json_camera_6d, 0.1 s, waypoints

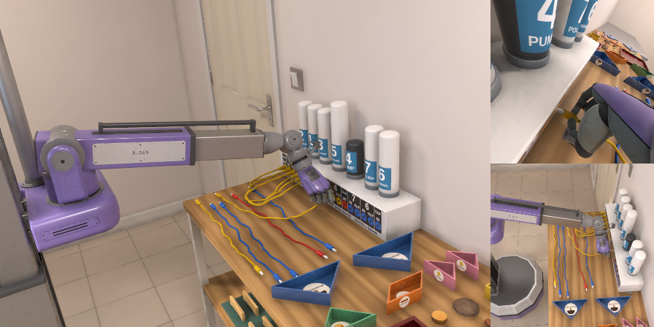R 258 127 1556, 24 79 57, 49 41 -77, 0, tips 17 37 105, 19 57 103, 7 33 70, -8 29 64, -17 31 56. Base. Camera 767, -11 -92 -38
{"arm": {"position": [0.258, 0.127, 1.556], "rotation": [0.839, -0.460, 0.289, 0.489, 0.407, -0.772], "gripper": 0.000, "thumb": [0.017, 0.037, 0.105], "index": [0.019, 0.057, 0.103], "middle": [0.007, 0.033, 0.070], "ring": [-0.008, 0.029, 0.064], "little": [-0.017, 0.031, 0.056]}, "base": [0.000, 0.000, 0.000]}

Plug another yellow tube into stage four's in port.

{"arm": {"position": [0.247, 0.131, 1.552], "rotation": [0.840, -0.460, 0.286, 0.486, 0.408, -0.773], "gripper": 0.000, "thumb": [0.022, 0.061, 0.083], "index": [0.024, 0.037, 0.088], "middle": [0.007, 0.032, 0.069], "ring": [-0.008, 0.029, 0.062], "little": [-0.016, 0.031, 0.057]}, "base": [0.000, 0.000, 0.000]}
